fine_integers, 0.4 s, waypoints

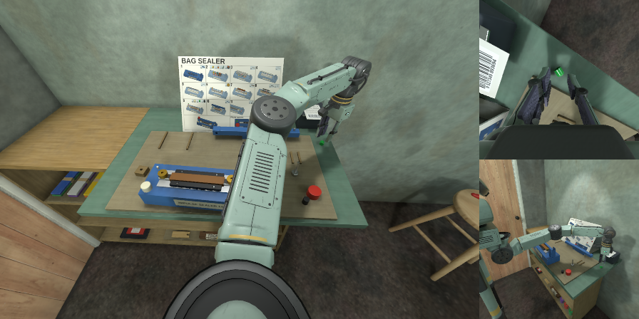R 800 -362 53, 1 0 -100, -89 -46 -1, 30. Base. Camera 236 -3 520, 69 -2 -73, -4 -100 0
79974,-36211,5350,-26776,16314,-60,2959,0,0,0

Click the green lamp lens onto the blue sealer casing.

79209,-35739,5732,-29950,9194,-58,2960,-23,11,0
